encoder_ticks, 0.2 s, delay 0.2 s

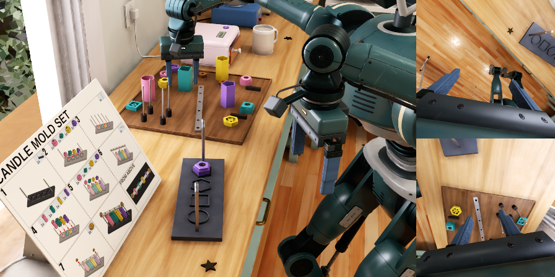R joints 116 51 -108 96 -77 95 -40, 473 -290 174, -2 -9 -100, 99 -15 -1, 57. L joints 150 63 -125 105 -61 103 -143, 381 336 285, 0 0 -100, 0 -100 0, 110. Torso joints 369. Base. Camera 733 1017 786, -21 -83 -51, -97 24 0
3366,2628,819,3135,1172,3133,1597,57,3749,2763,630,3237,1351,3224,423,110,369,0,0,2048

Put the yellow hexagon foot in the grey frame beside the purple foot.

3379,2766,802,3053,1123,3154,1331,60,3749,2762,630,3237,1351,3225,423,110,369,0,0,2048
